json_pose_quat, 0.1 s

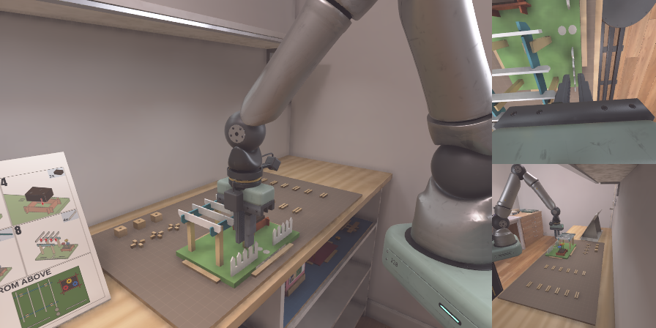R 439 -92 889, 0 0 -100, -68 73 0, 13. Base. Camera 521 447 1202, -15 -95 -27, -99 15 0
{"arm": {"position": [0.439, -0.092, 0.889], "rotation": [0.001, -0.364, 0.931, -0.001], "gripper": 0.013}, "base": [0.000, 0.000, 0.000]}

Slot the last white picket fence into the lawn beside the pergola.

{"arm": {"position": [0.437, -0.092, 0.930], "rotation": [0.000, -0.364, 0.931, -0.001]}}
